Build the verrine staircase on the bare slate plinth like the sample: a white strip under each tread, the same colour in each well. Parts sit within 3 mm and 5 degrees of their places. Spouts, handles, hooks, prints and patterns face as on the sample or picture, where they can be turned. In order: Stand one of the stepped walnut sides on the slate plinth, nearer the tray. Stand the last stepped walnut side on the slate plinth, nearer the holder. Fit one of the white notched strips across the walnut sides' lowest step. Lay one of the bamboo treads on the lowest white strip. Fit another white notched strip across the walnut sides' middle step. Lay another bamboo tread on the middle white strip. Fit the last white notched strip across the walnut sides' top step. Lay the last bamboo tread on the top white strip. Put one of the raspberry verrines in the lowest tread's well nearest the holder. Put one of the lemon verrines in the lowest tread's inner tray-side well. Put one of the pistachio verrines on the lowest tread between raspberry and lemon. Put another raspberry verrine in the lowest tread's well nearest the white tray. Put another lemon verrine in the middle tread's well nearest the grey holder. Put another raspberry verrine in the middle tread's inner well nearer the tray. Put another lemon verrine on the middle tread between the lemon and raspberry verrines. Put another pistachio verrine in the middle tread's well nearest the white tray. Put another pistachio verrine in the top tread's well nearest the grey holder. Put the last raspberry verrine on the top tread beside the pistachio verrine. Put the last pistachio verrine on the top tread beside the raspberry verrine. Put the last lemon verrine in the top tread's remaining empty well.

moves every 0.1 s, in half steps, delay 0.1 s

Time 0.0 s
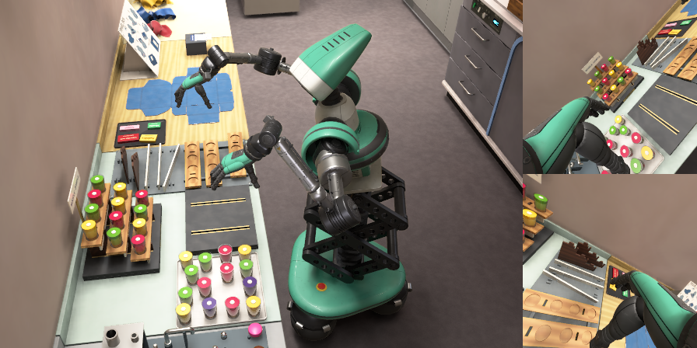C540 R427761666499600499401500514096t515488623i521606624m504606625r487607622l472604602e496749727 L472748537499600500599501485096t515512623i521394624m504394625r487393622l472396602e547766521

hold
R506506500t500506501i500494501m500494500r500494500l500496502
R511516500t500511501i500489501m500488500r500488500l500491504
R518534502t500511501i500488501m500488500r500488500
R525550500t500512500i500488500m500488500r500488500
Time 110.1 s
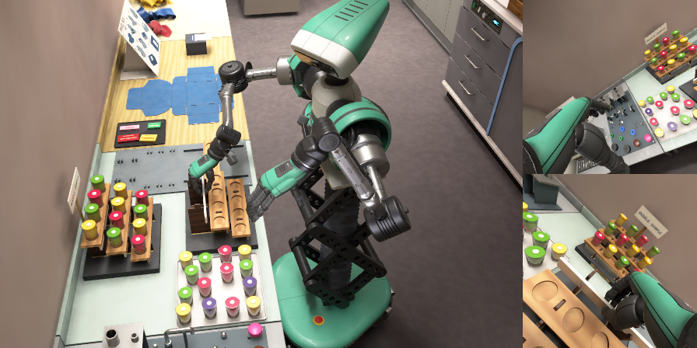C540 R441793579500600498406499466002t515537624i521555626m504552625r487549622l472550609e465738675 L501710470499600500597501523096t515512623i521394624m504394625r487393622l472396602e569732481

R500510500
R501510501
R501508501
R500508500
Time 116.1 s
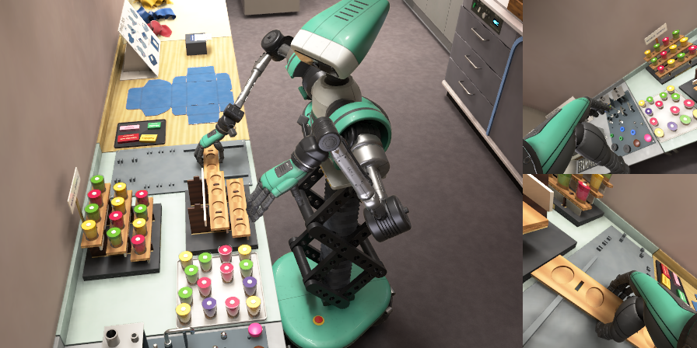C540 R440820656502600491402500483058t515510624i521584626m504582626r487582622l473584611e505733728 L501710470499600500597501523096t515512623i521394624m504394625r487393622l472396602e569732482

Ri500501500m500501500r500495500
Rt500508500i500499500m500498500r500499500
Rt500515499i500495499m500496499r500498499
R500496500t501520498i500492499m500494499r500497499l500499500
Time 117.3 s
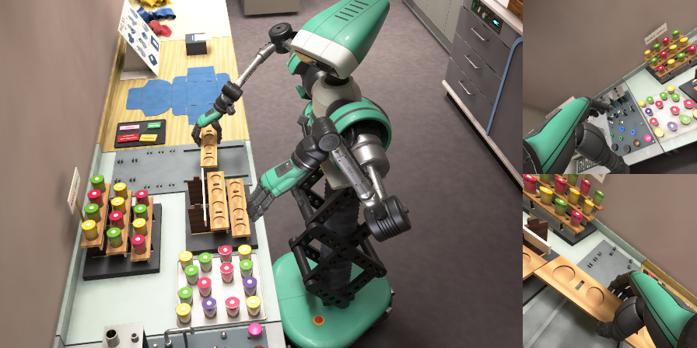C540 R440791653501600491402500483055t516512625i521583626m504581625r487580621l473586609e511726730 L501710471499600500597501523096t515512623i521394624m504394625r487393622l472396602e569732482

R498434432l500499500
R497448419e428502464
R497464405
R495476395500498500500t499518497l500499500
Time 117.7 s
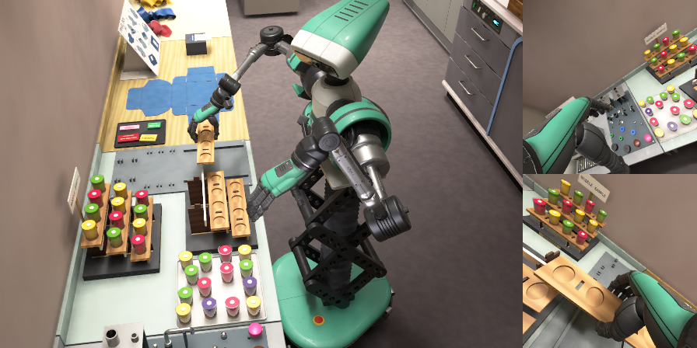C540 R439780636502600492402500482055t516512625i521583626m504581625r487580621l473585609e496727724 L501710471499600500597500523096t515512623i521394624m504394625r487393622l472396602e569732481

R497490388
R497498388
R498504387
R498506387499498501500r501497500l500499500
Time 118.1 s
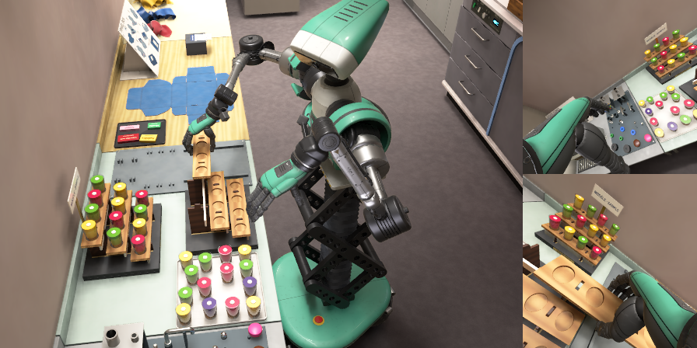C540 R437779613502600492402501481055t516512624i521583626m504582625r487580621l473584609e477729706 L500710470499600500597501523096t515512623i521394624m504394625r487393622l472396602e569732481

R498510387
R497512388
R498516390500498500500
R498518398
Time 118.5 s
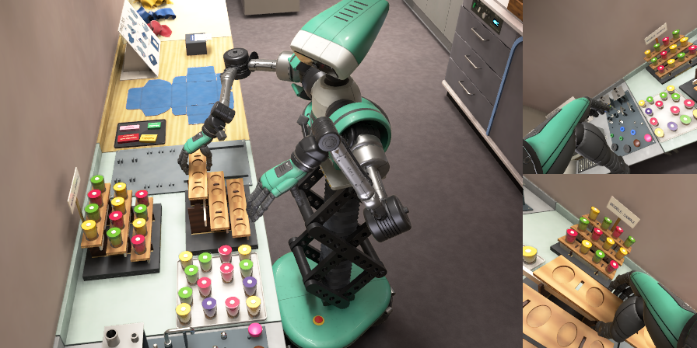C540 R436782589503600492402501480055t515512624i521583626m504582625r488580622l473583609e466732684 L501710470499600500597501523096t515512623i521394624m504394625r487393622l472396602e569732481

R499518428
R502516462
R502510487
R499504499
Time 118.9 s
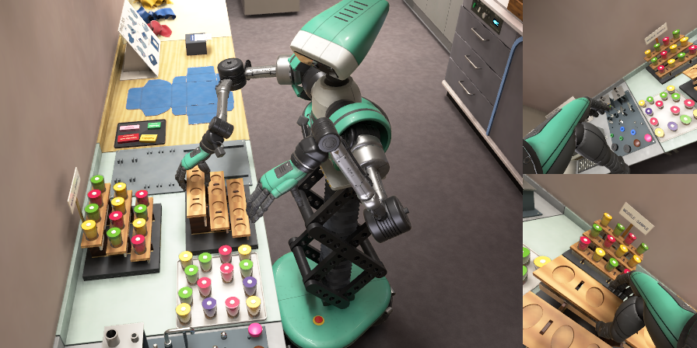C540 R436785578502600493402501480055t515512624i521583626m504582625r488580622l473583609e464734673 L501710470499600500597501523096t515512623i521394624m504394625r487393622l472396602e569732481

R499500501
hold
hold
hold
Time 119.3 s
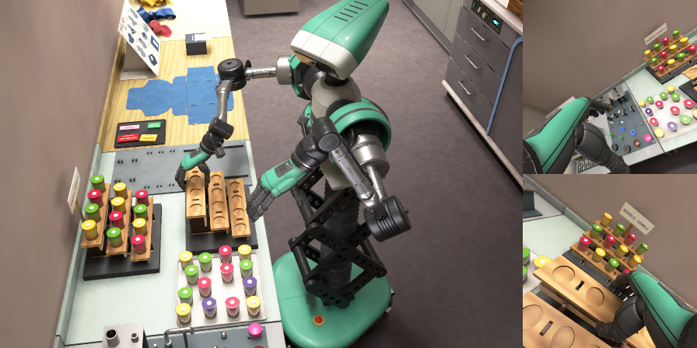C540 R436785578502600492402501480055t515512624i521583626m504582625r488580622l473583609e464734673 L501710470499600500597501523096t515512623i521394624m504394625r487393622l472396602e569732481

R501502501
R501506501499498499500
R501508501
R503508503497498500500
R503508500
